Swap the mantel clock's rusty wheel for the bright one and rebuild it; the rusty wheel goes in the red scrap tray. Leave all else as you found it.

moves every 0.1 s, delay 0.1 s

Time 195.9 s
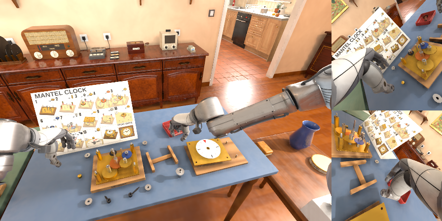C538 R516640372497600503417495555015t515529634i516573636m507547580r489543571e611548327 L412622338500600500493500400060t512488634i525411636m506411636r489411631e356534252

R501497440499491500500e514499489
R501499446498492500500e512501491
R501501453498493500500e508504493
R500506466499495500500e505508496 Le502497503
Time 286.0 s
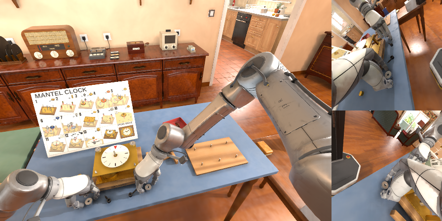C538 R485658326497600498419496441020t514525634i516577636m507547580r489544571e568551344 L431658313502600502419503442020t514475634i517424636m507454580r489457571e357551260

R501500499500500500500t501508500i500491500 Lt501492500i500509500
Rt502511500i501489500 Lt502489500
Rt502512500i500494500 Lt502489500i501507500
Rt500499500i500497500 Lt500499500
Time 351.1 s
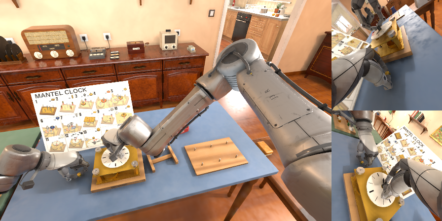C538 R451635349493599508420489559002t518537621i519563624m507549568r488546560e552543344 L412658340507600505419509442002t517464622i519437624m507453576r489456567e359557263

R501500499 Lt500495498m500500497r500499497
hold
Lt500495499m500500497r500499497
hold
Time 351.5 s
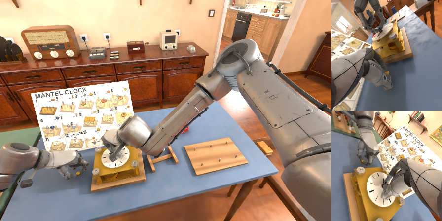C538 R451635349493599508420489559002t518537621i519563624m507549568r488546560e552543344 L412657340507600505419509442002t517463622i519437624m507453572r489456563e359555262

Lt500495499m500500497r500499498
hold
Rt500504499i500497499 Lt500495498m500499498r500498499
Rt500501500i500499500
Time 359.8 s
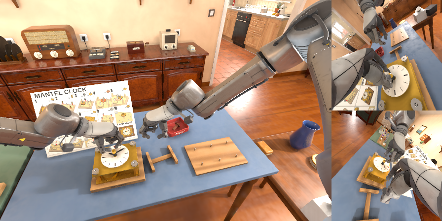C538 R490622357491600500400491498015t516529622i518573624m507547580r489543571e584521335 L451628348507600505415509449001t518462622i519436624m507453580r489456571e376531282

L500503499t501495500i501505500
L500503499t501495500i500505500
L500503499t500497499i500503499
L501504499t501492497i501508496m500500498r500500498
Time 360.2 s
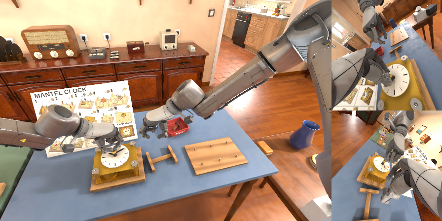C538 R490622357491600500400491498015t516529622i518573624m507547580r489543571e584521335 L451629348507600505415509449000t518457622i520442624m507453580r489456571e376532283

Lt500495498i501505497m500500497r500500497
L500504499t500496499r500500497
Lt500496499m500500498r500500498
L499503498t500496499
L499499498t500496499
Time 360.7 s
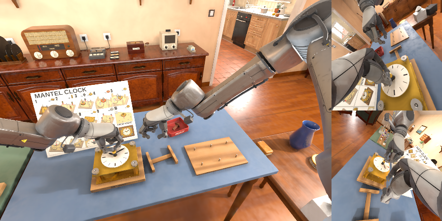C538 R490622357491600500400491498015t516529622i518573624m507547580r489543571e584521335 L451629349507600505415509449000t519455621i520443623m507453577r489456568e376532283

L500496498t500496499
L500495498t500496499
Lt500496499m499500499
Lt500495498i501505497r500500499
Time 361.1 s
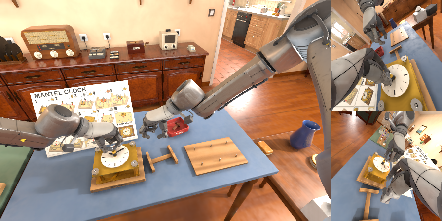C538 R490622357491600500400491498015t516529622i518573624m507547580r489543571e584521334 L451628348507600505415509449000t519455622i520443623m507453576r489456568e376531282

Lt500494498i501506497m500500498
Lt500494498
Lt499499499i500502498m500500501
Lt498508500i499493500m500500502r500500503
Lt497514500i498487500m500500505r500500504
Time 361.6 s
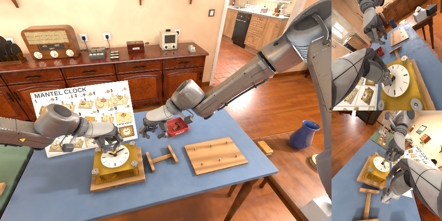C538 R490622357491600500400491498015t516529622i518573624m507547580r489543571e584521334 L451628348507600505415509449000t519455622i520443623m507453575r489456567e376531282

Lt498513501i498487501r500500504
hold
L500500499
L500504499
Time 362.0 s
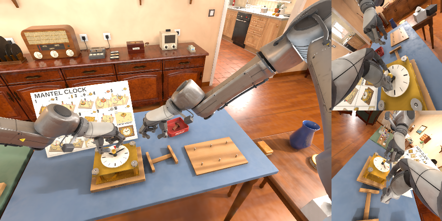C538 R490622357491600500400491498015t516529622i518573624m507547580r489543571e584521335 L451628348507600505415509449011t517468622i518430624m507453580r489456571e376531282

L500508499
L500510499
L500509499
hold
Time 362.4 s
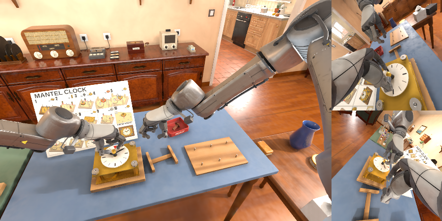C538 R490622357491600500400491498015t516529622i518573624m507547580r489543571e584521335 L451631348507600505415508449012t516469622i518429624m507453580r489456571e376533283

hold
hold
Lt501496500i501504500
L500500499t501495500i501505500
Lt501495500i501505500
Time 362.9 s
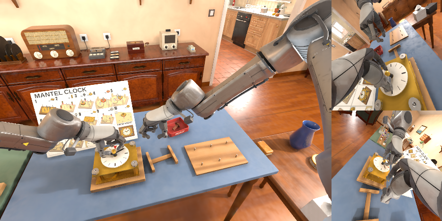C538 R490622357491600500400491498015t516529622i518573624m507547580r489543571e584521335 L451632348507600505415509449011t516469622i518430624m507453580r489456571e376535283

Lt501495500i500505500
Lt501495500i500505500
Lt500499500i500505500
Lt500497499i500502499
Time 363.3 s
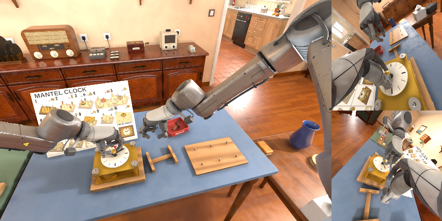C538 R490622357491600500400491498015t516529622i518573624m507547580r489543571e584521335 L451633348507600505415509449003t517463623i518435624m507453580r489456571e376535283

Lt500496498i500503498m500500498r500500497
Lt501494499i501504498m500500497
Lm500500496r500500497
L500498499m500500497r500500497
hold
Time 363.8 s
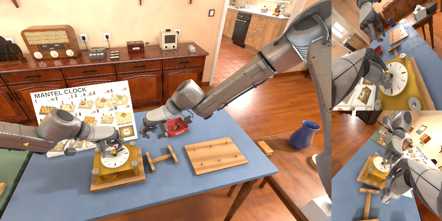C538 R490622357491600500400491498015t516529622i518573624m507547580r489543571e584521335 L451633348507600505415509449002t517463623i519436624m507453577r489456568e376535283

L501498499
Lt500496498m500500498r500499499
L501497499
hold
L500497499
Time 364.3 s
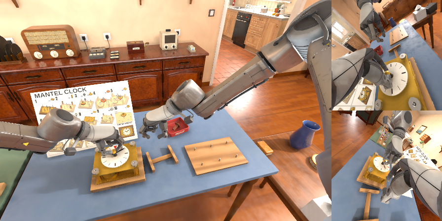C538 R490622357491600500400491498015t516529622i518573624m507547580r489543571e584521334 L451632348507600505415509449002t517463623i519436624m507453574r489455566e376534283

L500497499
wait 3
Lt500498499i500502499
Lt500501500i500501500
Li500499500
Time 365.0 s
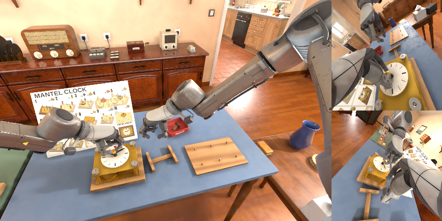C538 R490622357491600500400491498015t516529622i518573624m507547580r489543571e584521334 L451632348507600505415509449003t517464623i519436625m507453573r489455565e376534283

L500498498
Lt500501500i500498500
hold
L500499499t499505500i499495500
Lt499507499i499493499m500500503r500501503
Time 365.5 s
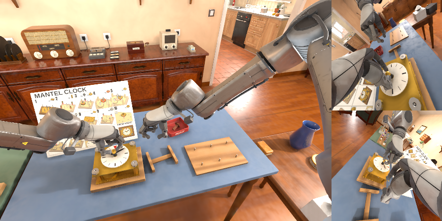C538 R490622357491600500400491498015t516529622i518573624m507547580r489543571e584521335 L451632348507600505415509449006t517465623i519434625m507453573r489455565e376534283

L501497499t499508499i499492499m500500505r500501504
L501494499m499500505r500501504
L500488499m499500504r500500503
L498483498r500500502
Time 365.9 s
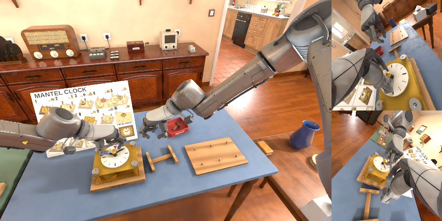C538 R490622357491600500400491498015t516529622i518573624m507547580r489543571e584521335 L451631348507600505415509449018t516473622i517425624m507453578r489456569e376533283

L488480490500496500500
L476480481500492500500
L464481473500489500500
L458483469500487500500
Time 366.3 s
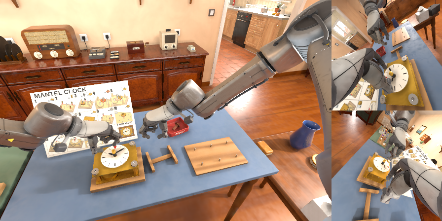C538 R490622357491600500400491498015t516529622i518573624m507547580r489543571e584521334 L446624345507600505417509444019t516474622i517425624m506453580r489456571e373526276

L456484467500486500500
L456485467499486500500
L457485469499487500500
L459485471499487500500
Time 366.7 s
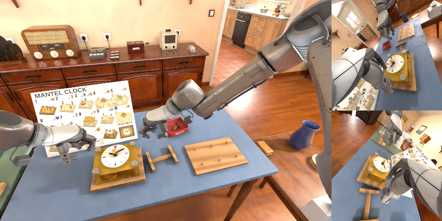C538 R490622357491600500400491498015t516529622i518573624m507547580r489543571e584521335 L428617332506600507430509429019t516474622i517425624m506453580r489456571e363518257

L464487473499488501500
L470489478499490501500
L482493487
hold
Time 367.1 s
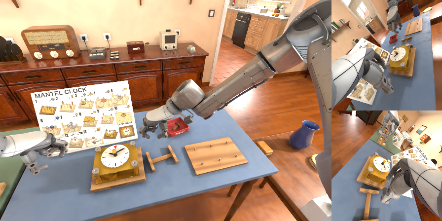C538 R490622357491600500400491498015t516529622i518573624m507547580r489543571e584521335 L413612322505600508443509418019t516474622i517425624m506453580r489456571e358513238

hold
R501500500
hold
hold
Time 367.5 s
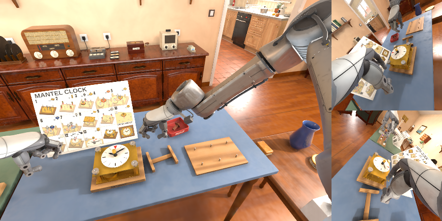C538 R490622357491600500400491498015t516529622i518573624m507547580r489543571e584521335 L411611321505600507444509418019t516474622i517425624m506453580r489456571e358512236

hold
hold
hold
hold
